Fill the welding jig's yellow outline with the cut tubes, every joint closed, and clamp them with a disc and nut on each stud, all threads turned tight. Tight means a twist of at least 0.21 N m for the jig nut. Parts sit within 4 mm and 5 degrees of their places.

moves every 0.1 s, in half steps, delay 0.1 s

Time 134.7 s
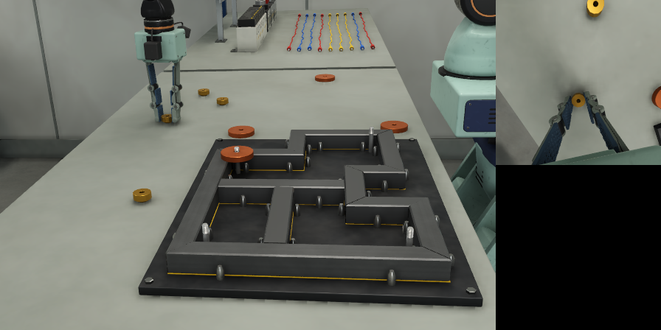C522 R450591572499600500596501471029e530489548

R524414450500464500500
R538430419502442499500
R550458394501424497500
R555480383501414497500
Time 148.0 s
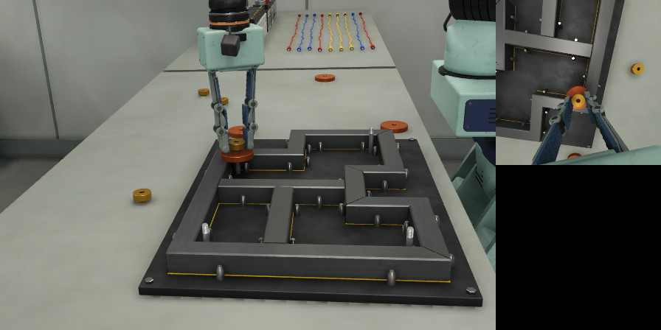C522 R491582486500600499400499492028e565465489

R500500500501610497500
R500500500501610497500e510522462
R500500500501612497500
R500500500501612497500
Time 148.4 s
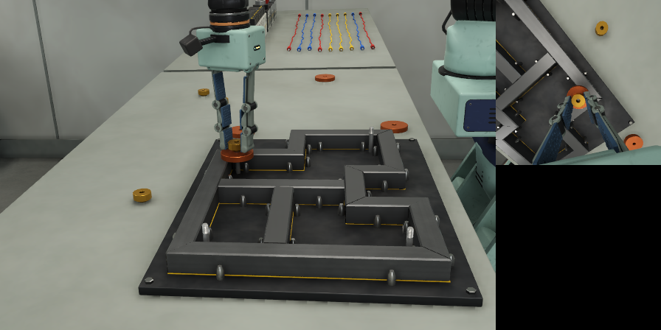C522 R491582486499600499428500569028e568469481

R500500500500612496500
R500500500500612496500
R500500500501604497500e506530463
R500500500502564499500
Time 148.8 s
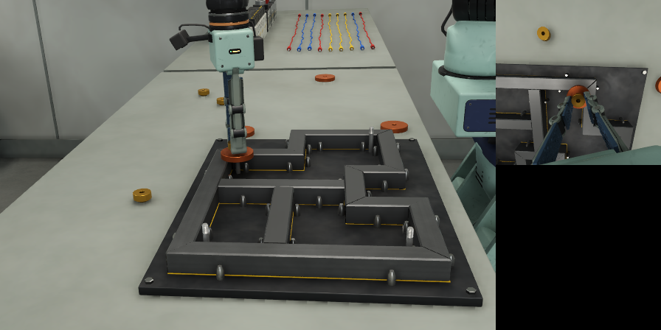C522 R491582486500600499502501600028e570474474

R498500501500522500500
R498500501500504500500
hold
hold
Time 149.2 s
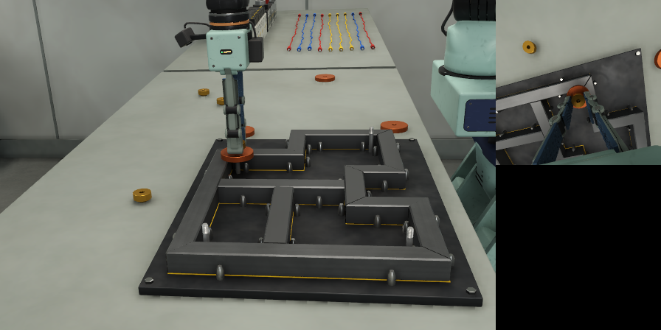C522 R491582486500600499512501599028e570475473

R500500500500498500510
hold
hold
hold
R500500500500492500500
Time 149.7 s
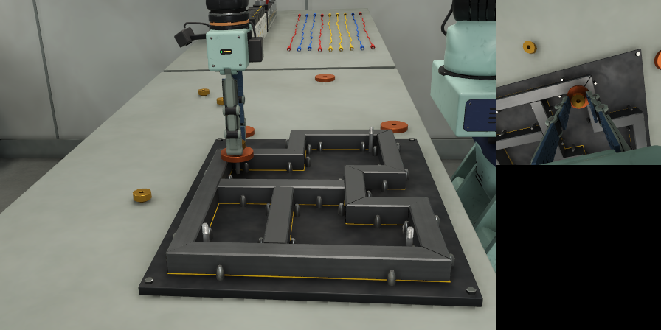C522 R491582486500600499512501599038e570475473

R500500500500454500500
R500500500501410502500
R499500503499392503500
R500500500499388503500
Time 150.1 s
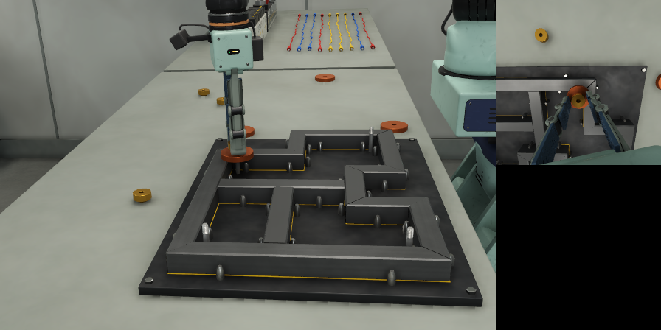C522 R491582486500600499466500594038e568471478

R500500500499390503500
R500500500499388503500
R501500502498390501500e490484530
R500500500498388501500
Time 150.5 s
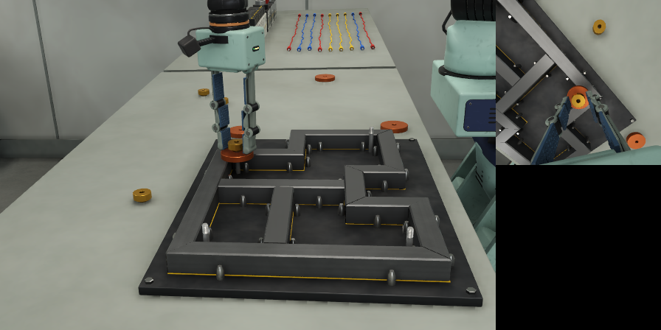C522 R491582486500600499407500536038e566466486

R499500498499388503500
R500498500499388503500
R501498502499388503500
R500500500499388503500
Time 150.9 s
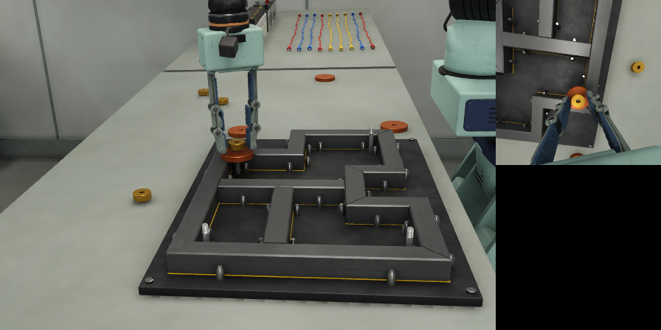C522 R491582486500600499412499453038e564463493

R500500500501390502500
R500500500501390502500
R500500500498390501500
R500500500498388501500
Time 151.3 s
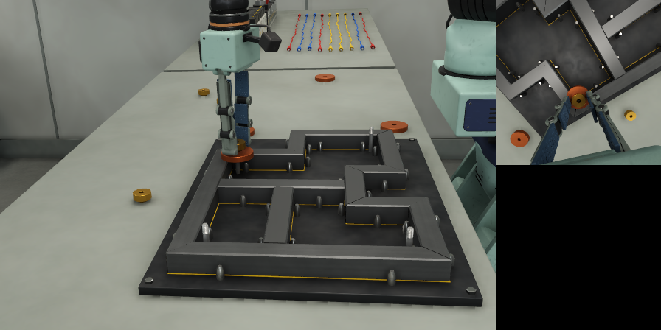C522 R491582486499600499478499402038e562461501

R500500500500388500500e491498522
R500500500501388502500
R500500500499388503500
R500500500498390501500
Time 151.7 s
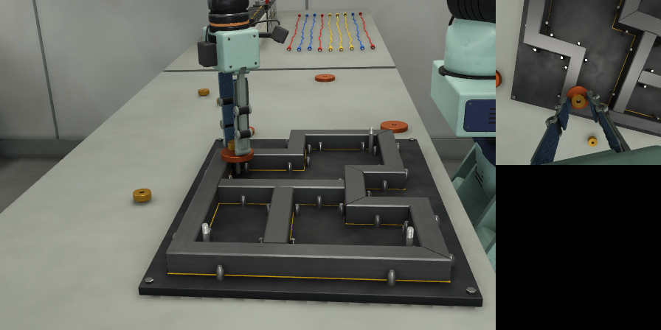C522 R491582485500600499560500420038e560460506

R500500500500390500500
R500500500501388502500
R500500500501388502500
R500500500500388500500
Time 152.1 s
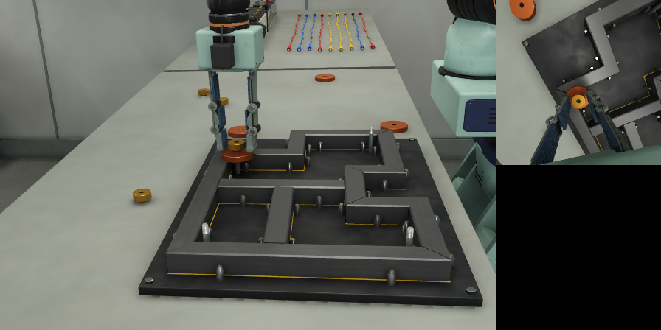C522 R491582485500600499600500493038e557460513

R500500500500390500500
R500500500498390501500
R500500500498388501500e491502522
R500500500501388502500
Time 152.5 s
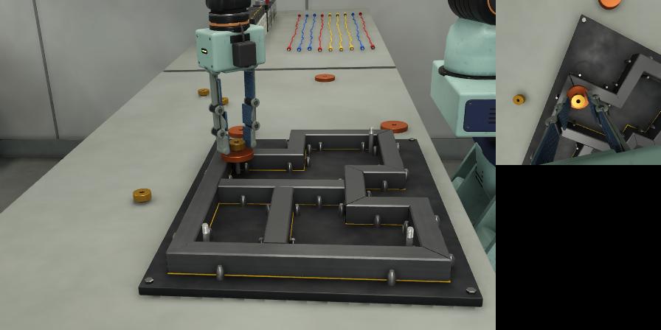C522 R491582485500600499571501570038e555460519

R500500500501388502500
R501500502500388500500
R498500501500388500500
R500500500500398500500e482510540
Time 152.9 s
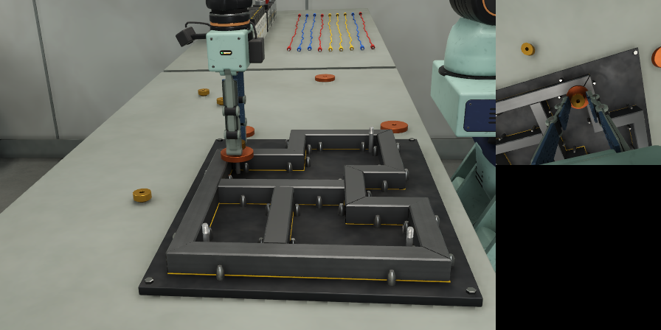C522 R491582485500600499493501600038e552461525

R500500500500436500500
R500500500500478500462
hold
hold
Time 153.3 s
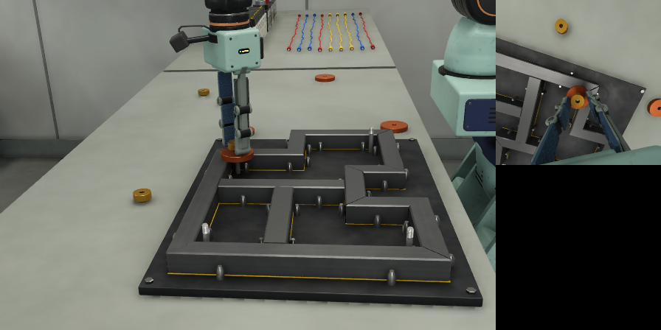C522 R491582485500600500455500589032e551462528

hold
R499500503500508500500
R499500503500548500500
R501500502500590500500
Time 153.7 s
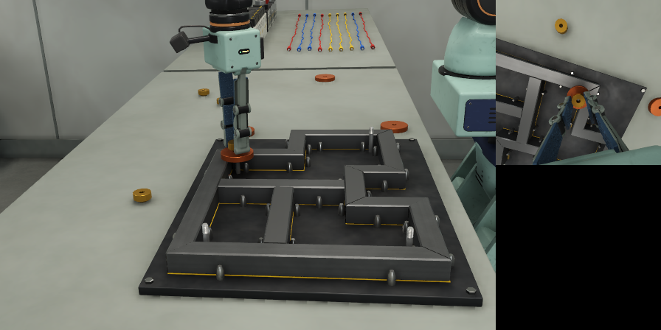C522 R491582485500600499462501592028e551462527

R501500502500608500500
R501500502500614500500
R499500503500612500500
R499500503499612498500
